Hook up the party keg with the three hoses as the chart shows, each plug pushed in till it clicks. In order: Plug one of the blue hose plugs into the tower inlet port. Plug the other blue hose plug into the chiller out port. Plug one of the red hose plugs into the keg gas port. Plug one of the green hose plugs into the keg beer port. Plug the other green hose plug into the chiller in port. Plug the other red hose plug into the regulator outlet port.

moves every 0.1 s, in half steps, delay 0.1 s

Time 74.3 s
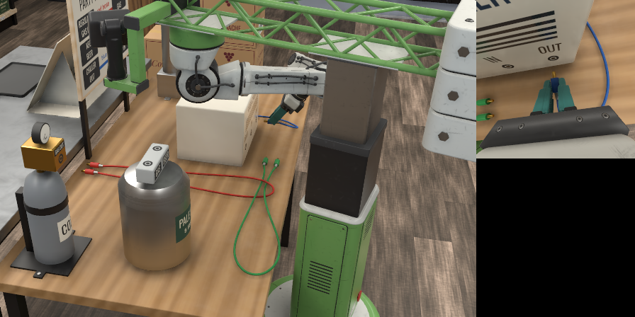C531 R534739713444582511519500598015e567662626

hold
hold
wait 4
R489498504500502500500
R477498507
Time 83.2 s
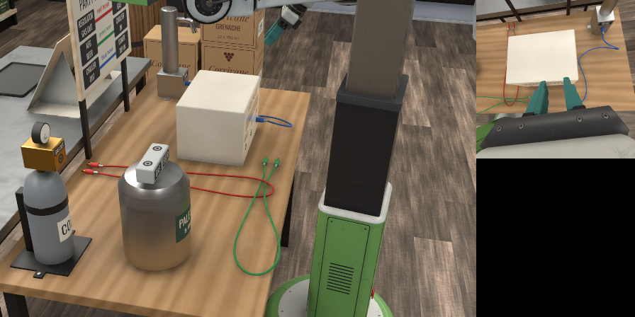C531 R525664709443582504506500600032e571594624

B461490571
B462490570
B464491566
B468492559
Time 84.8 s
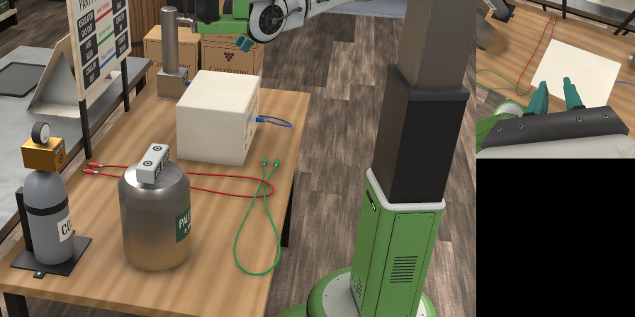C531 R503661686450584480461499592032e579592629

R448470486507466486500
R446486485510466488500
R443500483510466488500e451478539
R443518481510464490500
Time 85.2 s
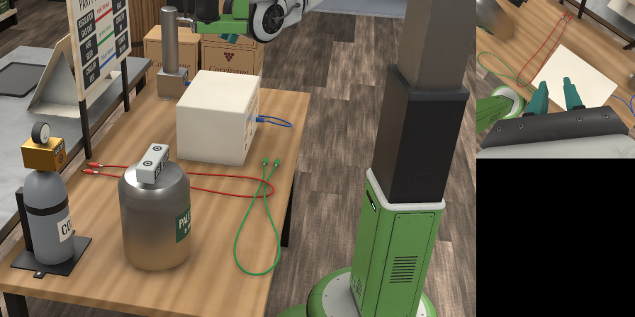C531 R492655683464590474440499580032e571585637

R443530483512464491500
R443540483514466491500
R443542483514466491500
R441542482512466491500
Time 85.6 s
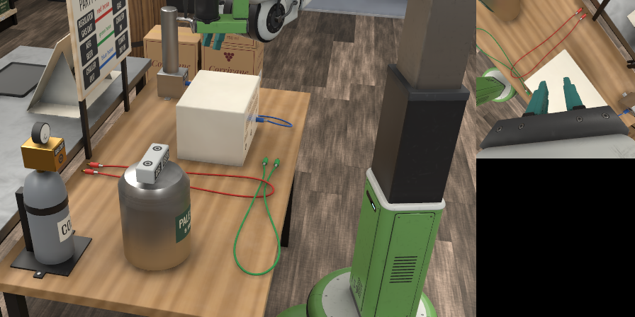C531 R480661680478594475421498562032e560585645

R443542481512466491500e441508533
R443542481515466493500e437506532
R443540481515466493500
R443540481515466495500
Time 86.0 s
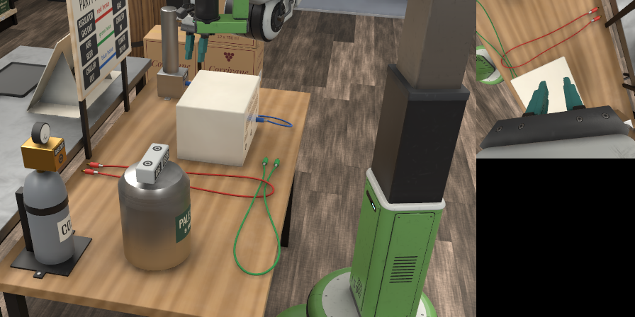C531 R468670676490597480408499539032e548587652

R443542481516466497500
R443542481516466499500
R443542481516466501500
R445542481516466501500
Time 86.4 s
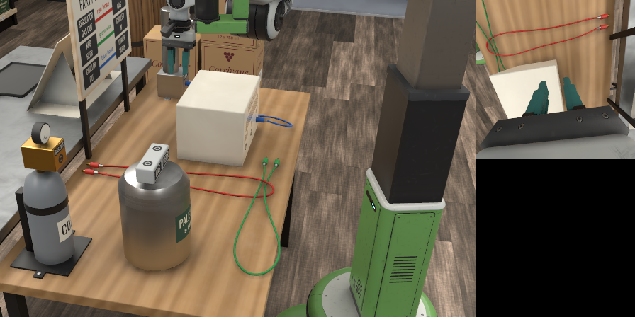C531 R455679672497599489401498515032e535591657

R445542481516466501500
R445542481516464501500e443522512
R445542481516464501500
R443542483517466503500
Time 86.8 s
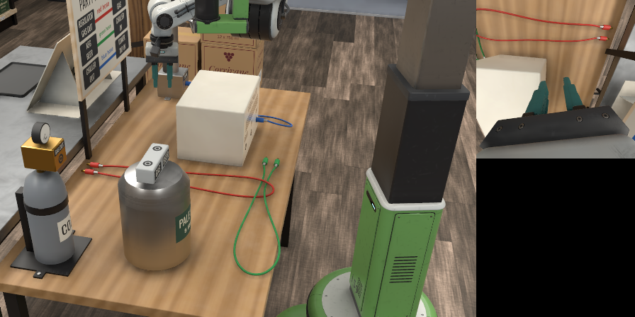C531 R444688668498600501401498489032e524597659

R443542483515466505500
R445542483515466505500e455528501
R447542480515466505500e455530499
R445542481514466509500e463530498
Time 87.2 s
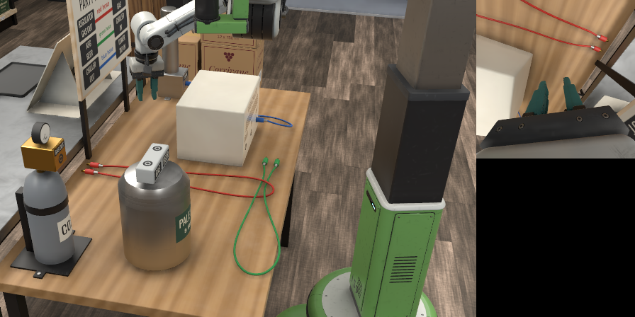C531 R432697664494599511407499464032e513603660

R445542481512466510500
R445542483512466510500
R445542483513466512500
R445542483513466512500
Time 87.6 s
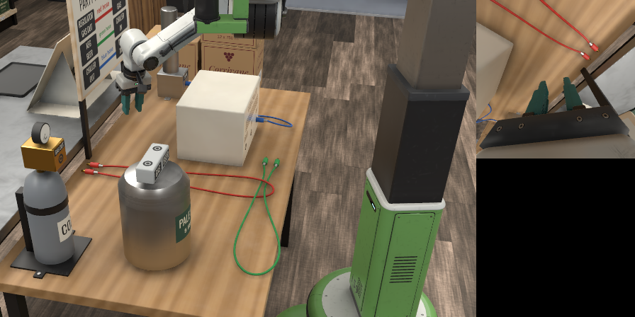C531 R420707660485597518419498441032e504610659

R445542483513464512500
R445542483513464512500e471538488
R447544482511466512500e475538487
R448544484511466512500e476542485
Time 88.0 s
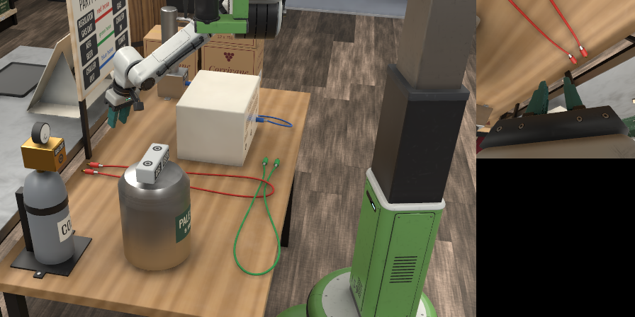C531 R408716657472594521437499422032e498619657

R450544484509466514500e480544484
R450542484507466515500
R454542485507468513500
R459536488505472513500
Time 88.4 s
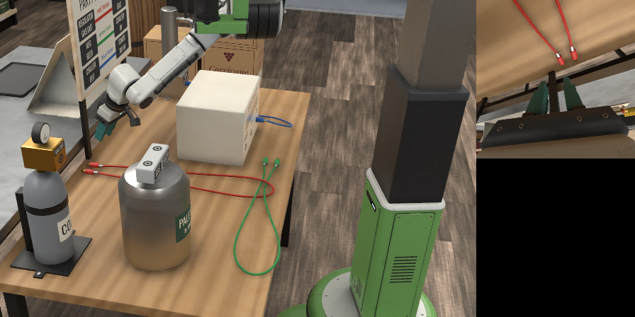C531 R397725653458589518459499409032e493628654

R468530492504478511500
R478520494504486507500
R487510497501492504500
hold
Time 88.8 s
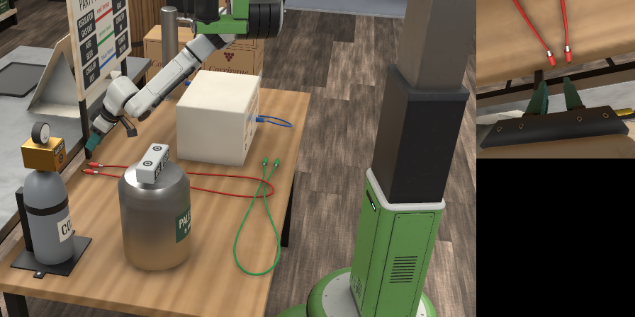C531 R390732651450585514474500403032e490635650

R500500502
R500500500
hold
hold
hold
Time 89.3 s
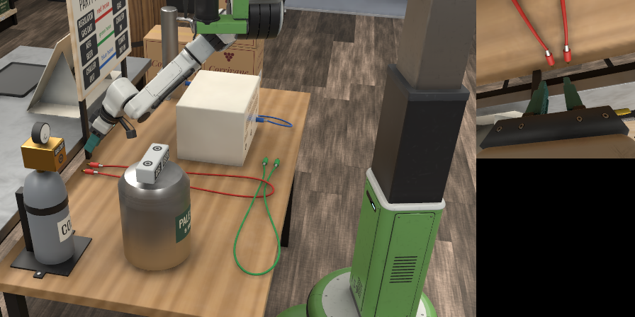C531 R389733651449585513476500403032e489635650

R502512502500498500500
R503526504500496500500
R505548503500494500500
R507562503500494500500
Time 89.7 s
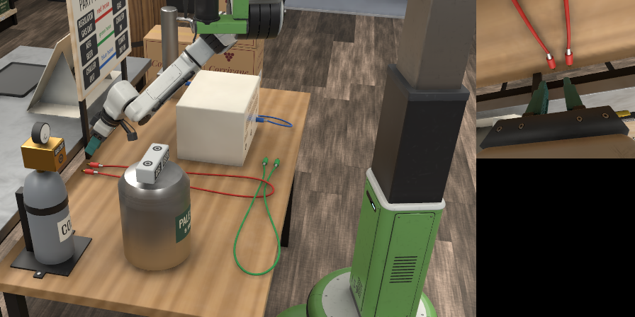C531 R389736652449585512478500403032e489637649

R507560503
R505546503500498502500
R502530502e491518486
R500520500e490508492
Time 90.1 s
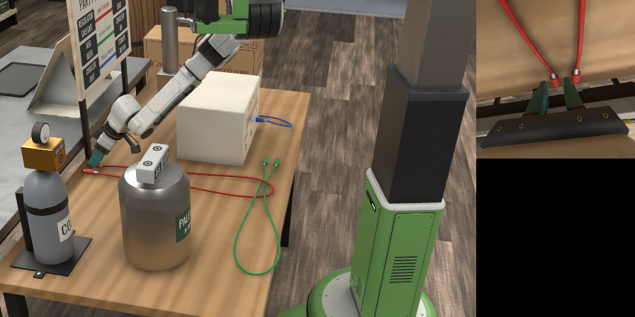C531 R390748652448585510480500402032e488645644

Re495504495
hold
hold
hold
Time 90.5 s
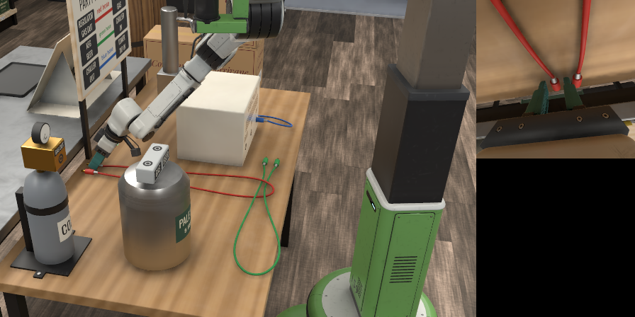C531 R390750652448585510480500402032e487646643

hold
R502500500500498500468
hold
R500500500
hold
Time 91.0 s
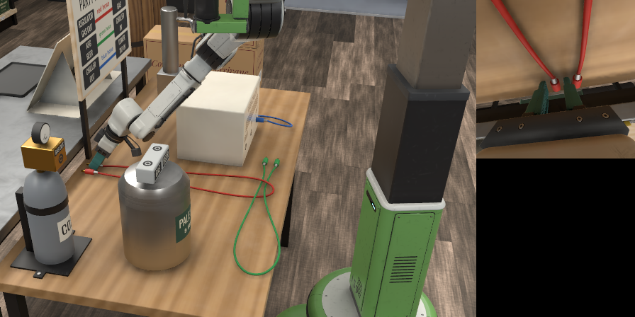C531 R390750652448585510481500402032e487646643

hold
hold
hold
hold
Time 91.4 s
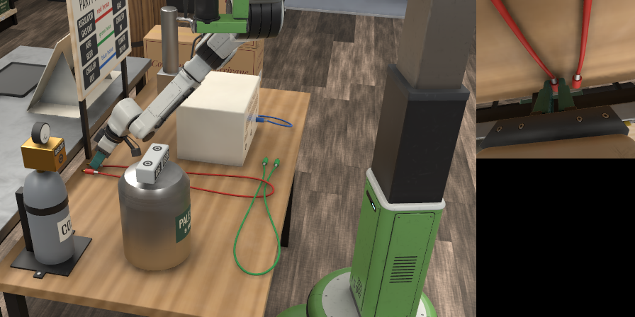C531 R390750652448585510481500402015e487646643

R500490500
R500476500
R503456495501498496500e509468523
R507438484500494492500e513454532
R514430469499490486500e509442535
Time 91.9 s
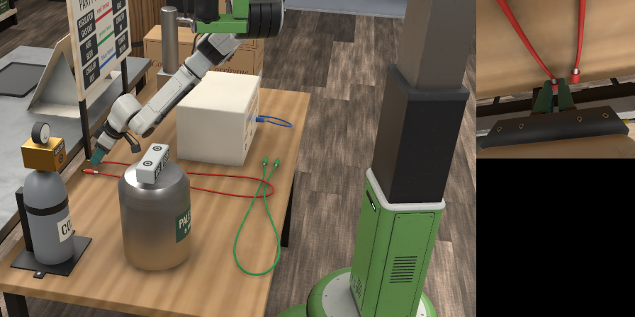C531 R390745652448585510481500402015e488643645

R521432453500484480500e498434531
R527440441501478473500e488438523
R531446434502476471500e477438519
R531448432502474469500e470438514
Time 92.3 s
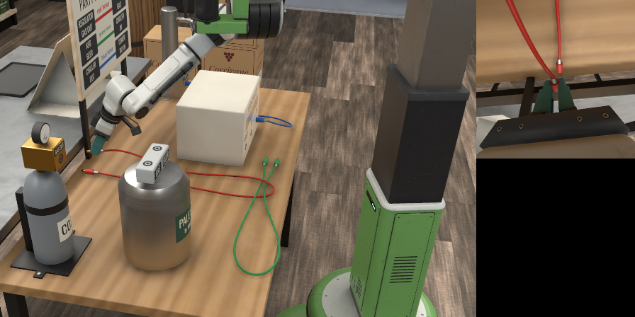C531 R395731643459591505492502400015e489631652

R530448430500474469500e463444508
R530448430499474467500e458442503
R532448430502474469500e444436497
R532448430504474469500
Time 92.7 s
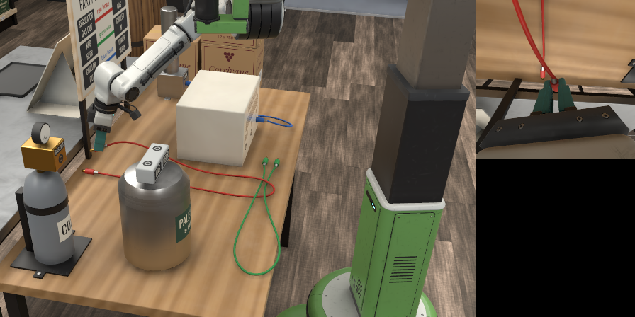C531 R401720629479598500511503401015e482619654

R530446430506476468500
R530446430508476470500
R530448430510476471500
R530448430511474473500
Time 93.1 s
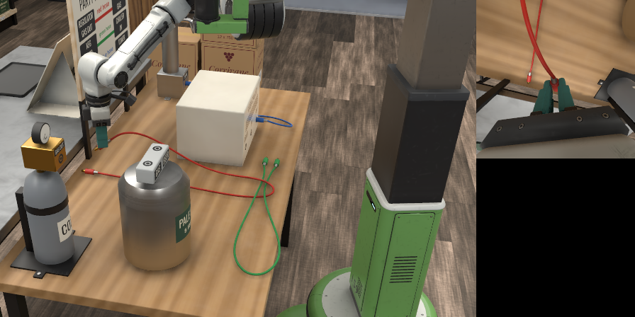C531 R408709614501600503530502405015e470606651

R530448430513474473500
R530448430515476472500
R530448428515476472500
R532450428515476472500e424462438
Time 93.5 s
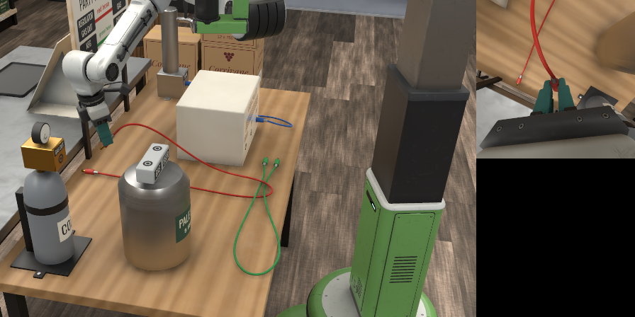C531 R414698600518597513547503412015e456597644

R532450430515476472500e424460430
R530448430517474474500e427470425
R530448430517474476500e433476422
R532448428520476477500
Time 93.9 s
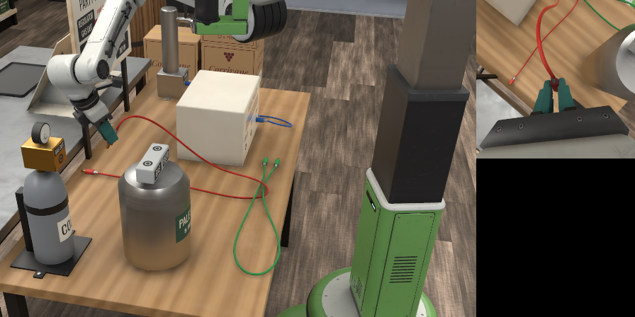C531 R421688585532590529563502422015e441590631

R532450428522476479500
R532448430525476481500e439472392
R532450430525476481500e446470389
R532450430525476483500e454480387
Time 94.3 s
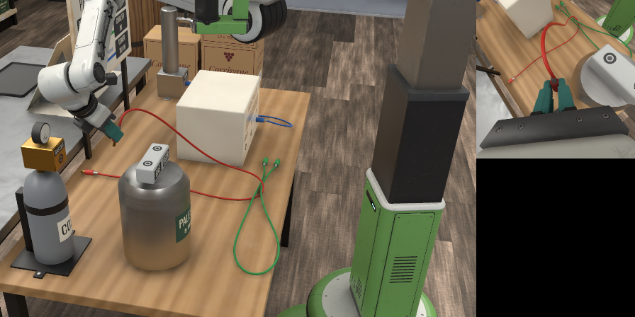C531 R428677570538579548576503435015e428585611

R532450430525476483500e462488385
R533452434523476483500e470476377
R532458436521478483500e481476377
R526474448519482486500e487496399
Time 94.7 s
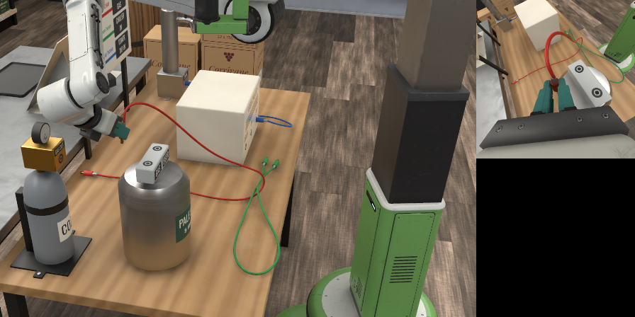C531 R435667555537564568587503451015e420580586

R518496461514486489500e492510424
R512510477509492494500e496506444
R506516491504496497500e499500465
R502512498e501496484
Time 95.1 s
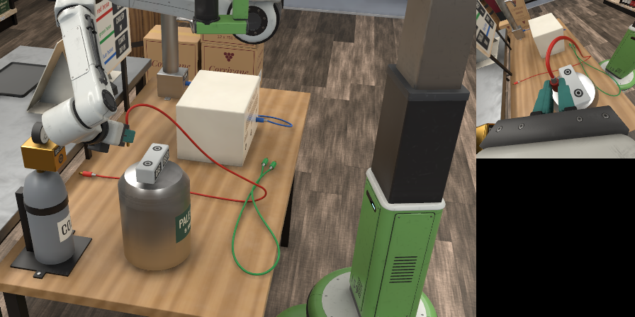C531 R439664547533553578592500460015e418580569

R500506500e501498494
hold
hold
hold
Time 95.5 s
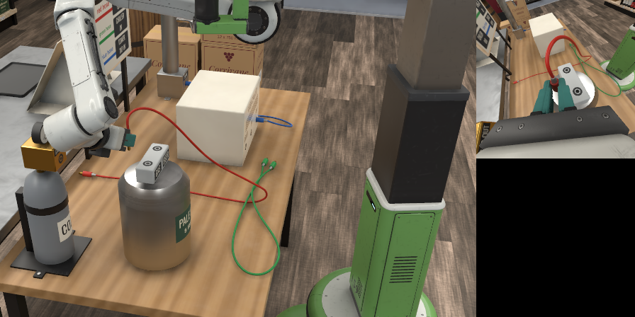C531 R439666546533553578592500461015e418580566

hold
hold
hold
hold
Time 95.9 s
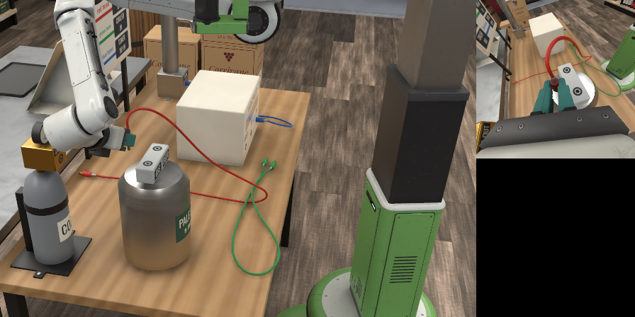C531 R439666546533553578592500461015e418580566

hold
hold
hold
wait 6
R517502494502500500500
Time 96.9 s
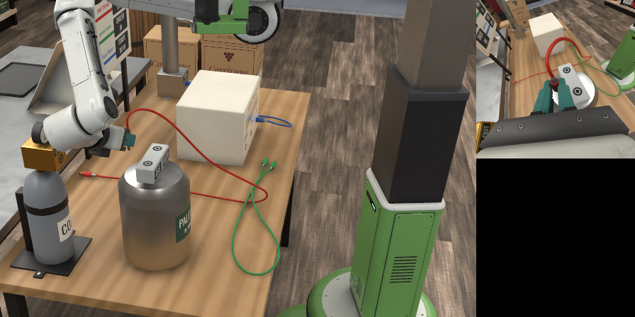C531 R439666546533553578592500461015e418580566

R534506487504500497500
R549514482504500497500
R551522481504500497500
R536526486
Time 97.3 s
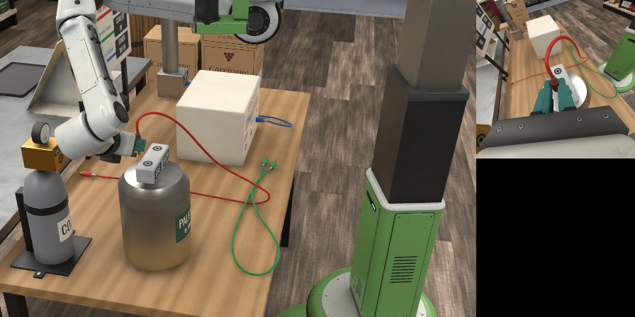C531 R446668543534551579592500461015e417582563

R517528492
R504524499e500514488
R500518500e500510490
R500508500500500500500
